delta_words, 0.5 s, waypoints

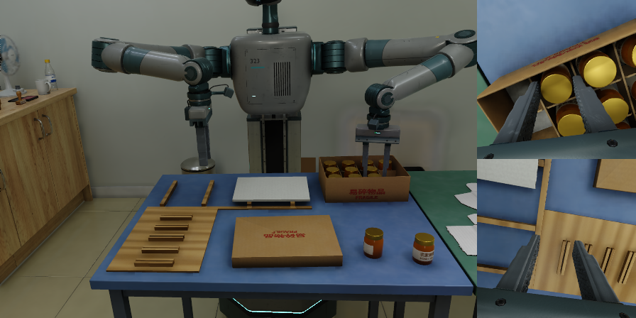R -123 418 1153, 0 100 0, -7 0 -100, 47. L 412 531 1221, 0 100 1, -95 0 33, 47. Base. Camera 603, -2 35 94, 100 5 0

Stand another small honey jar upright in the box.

R right 0 L left 1 up 37 near 3 B500500500
